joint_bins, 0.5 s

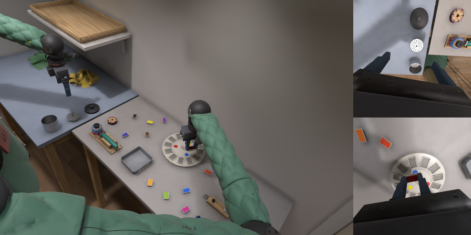R joints 63 32 -80 100 -114 89 -2, 735 -54 84, 0 -1 -100, -93 37 0, 29. L joints 73 101 -96 139 -106 73 -139, 398 502 184, 0 0 -100, 0 -100 0, 110. Torso joints 787. Camera 209 -487 853, 51 54 -67, 78 -61 10

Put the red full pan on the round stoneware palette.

119 104 132 127 116 138 217 1 128 128 128 128 128 128 128 255 128
